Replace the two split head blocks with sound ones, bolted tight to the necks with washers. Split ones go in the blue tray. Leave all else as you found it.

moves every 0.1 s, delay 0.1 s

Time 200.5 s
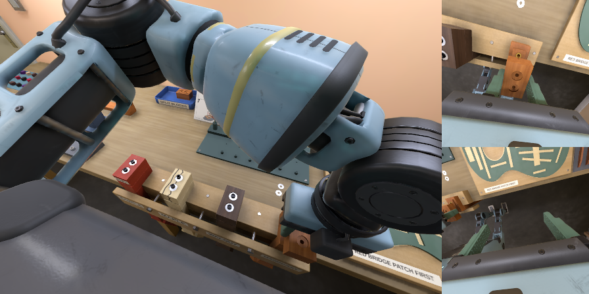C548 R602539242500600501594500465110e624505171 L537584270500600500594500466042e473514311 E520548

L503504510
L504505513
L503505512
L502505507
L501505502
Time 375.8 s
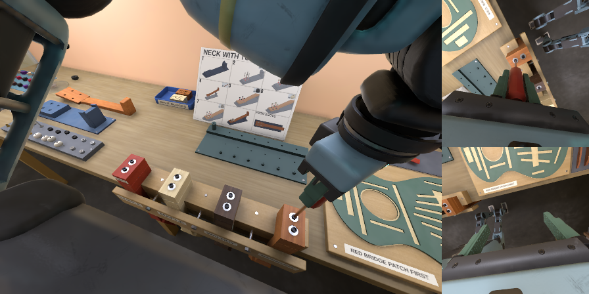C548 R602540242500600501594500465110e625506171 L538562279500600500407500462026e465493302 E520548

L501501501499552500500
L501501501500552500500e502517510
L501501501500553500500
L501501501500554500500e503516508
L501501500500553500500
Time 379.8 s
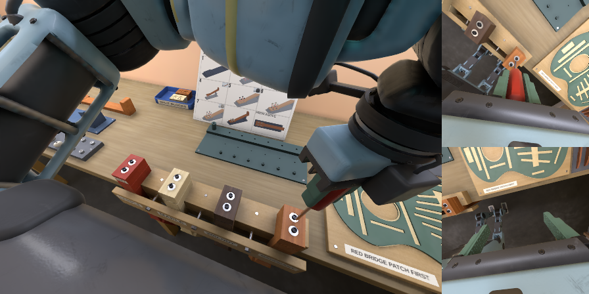C548 R602540242500600501594500465110e625506171 L538559277500600500597500522026e469508310 E520548

L500500499500468500500
L500500499500468499500
L500500499501468499500
L500499499500468500500
L500499499500468500500e499489494
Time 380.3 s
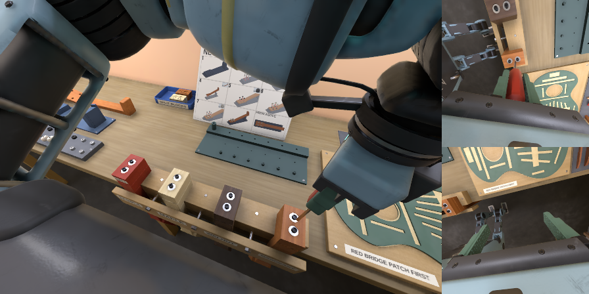C548 R602540242500600501594500465110e625506171 L538559276500600500567499574026e467505309 E520548

L500500499500468500500
L500500499500468500500
L500500499500467500500e498488493
L499499499500468500500
L499499499500468500500
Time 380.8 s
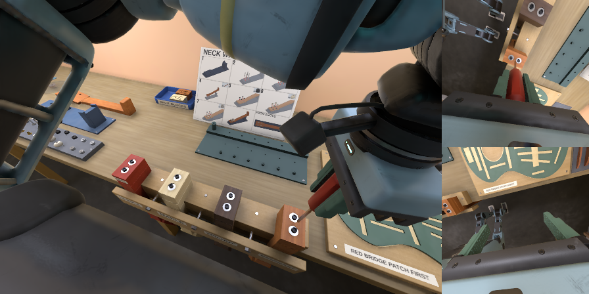C548 R602540242500600501594500465110e625506171 L538559276500600500512500599026e467499306 E520548

L499500499500468500500
L499500499501468500500
L500500499500468500500e500502501
L500499499500468500500
L499500500500468500500
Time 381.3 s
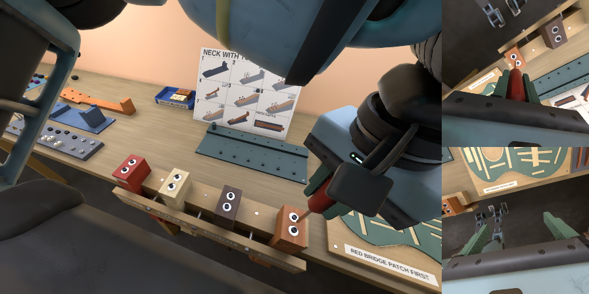C548 R602540242500600501594500465110e625506171 L538559275500600500454500589026e466495303 E520548

L499499499500468500500e500501501
L499500499500468500500
L499500499500468500500e500501501
L499499499501468500500e500501501
L499500499501468500500
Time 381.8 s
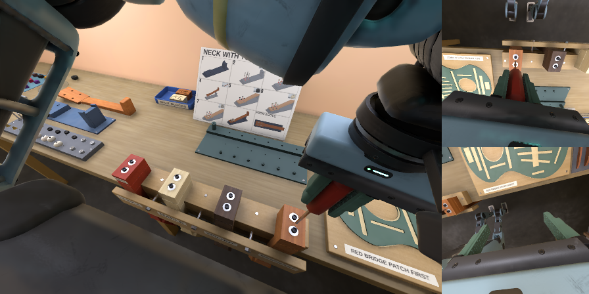C548 R602540242500600501594500465110e625506171 L537559275500600500412500547026e466495303 E520548

L499500499500468500500e499501501
L499500498500468500500
L499500499500468500500e499501501
L499499499501467500500e498501502
L499499498500467500500
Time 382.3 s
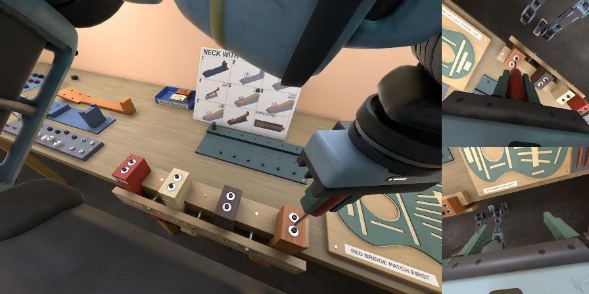C548 R602540242500600501594500465110e625506171 L537559274500600500401500488026e465495303 E520548

L499500498500468500500
L499500498500468500500
L498500498500468500500
L499500498501470500500
L499502499501481500500e499491492
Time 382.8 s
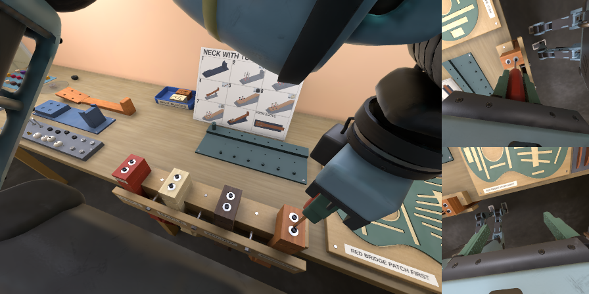C548 R602540242500600501594500465110e625506171 L536559273500600500425500434026e465492301 E520548

L500504500500493500500
L500505500
L500504500
L500504500
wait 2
L500501500
L500499500
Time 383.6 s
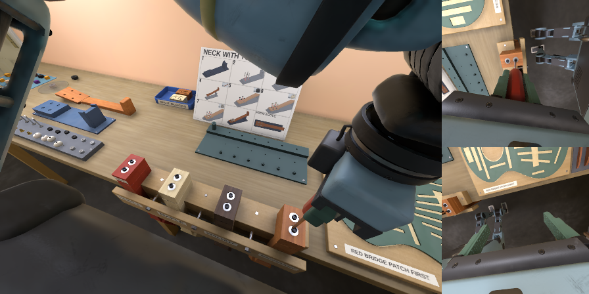C548 R602540242500600501594500465110e625506171 L536560273500600500433500425026e465490299 E520548

L500498500
L500499500
L500502499
L500505499
L500504500
hold
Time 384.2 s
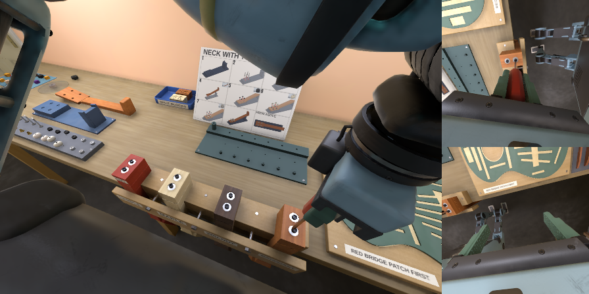C548 R602540242500600501594500465110e625506171 L536560273500600500433500426026e465490299 E520548

hold
L500501500
L500499500
L499498500
L499499500
L499502500
L500505500
